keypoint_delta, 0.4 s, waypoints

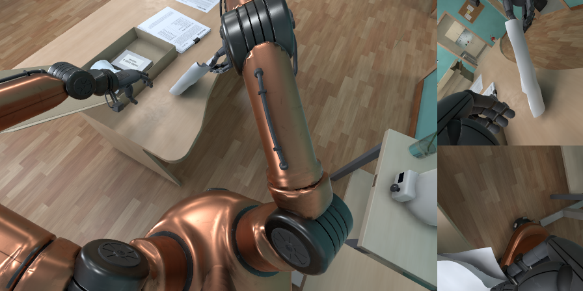R -16 503 548, -75 67 0, 62 70 -35, 0, tips 13 31 106, 18 42 105, 3 41 106, -10 38 103. L -247 516 446, 9 98 15, -54 18 -82, 60, tips 12 -3 104, 18 -76 105, 3 -75 105, -11 -76 102. Camera 1401, 0 90 44, 100 0 0

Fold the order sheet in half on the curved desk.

R455440468538536525536528514t500508497i500497499m500497498r500500500 L500500500502499504497501496t500500500i500500500m500499500
